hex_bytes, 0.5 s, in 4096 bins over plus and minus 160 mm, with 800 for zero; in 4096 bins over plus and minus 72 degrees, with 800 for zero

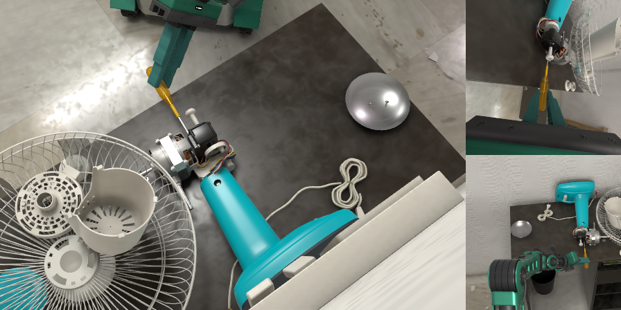R -139 867 470, -39 63 -67, -59 -73 -34, 17. Camera 901, 0 94 35, 100 0 0

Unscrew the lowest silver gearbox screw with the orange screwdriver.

8017D08095128006C4FFF
